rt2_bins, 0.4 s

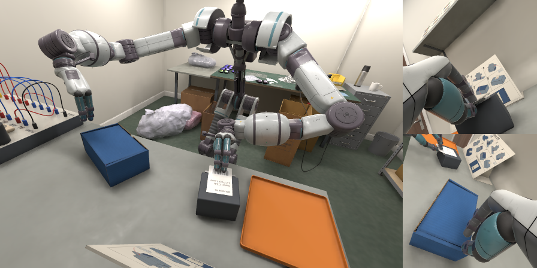R 820 -228 160, 1 1 -100, 31 95 1, 8, tips 22 43 153, 29 72 155, 6 72 154. L 670 273 81, 77 39 -50, -45 -22 -87, 0, tips 21 -49 153, 30 -69 155, 6 -69 155. Base. Camera 1118 454 491, -74 -44 -51, -55 83 9

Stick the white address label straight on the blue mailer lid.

0 128 128 128 128 128 128 237 128 128 128 128 128 128 128 128 128 117 122 149 128 128 128 254 128 128 128 128 129 128 128 129 128 128 128 128
